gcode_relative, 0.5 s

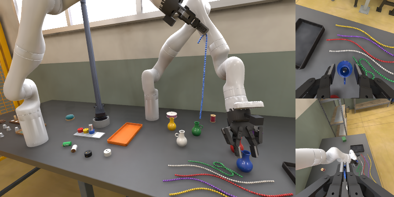R 478 348 487, 40 65 -65, 75 -64 -18, 5. L 616 449 74, 46 -18 -87, -36 -93 0, 46. Camera 883 -5 397, -90 34 -28, 36 93 -5

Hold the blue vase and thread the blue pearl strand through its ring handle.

T1 G91 G1 X0.0 Y0.0 Z0.0 A0.0 B0.0 C0.0 S0.0
T2 G91 G1 X0.0 Y0.0 Z0.0 A0.0 B0.0 C0.0 S6.0
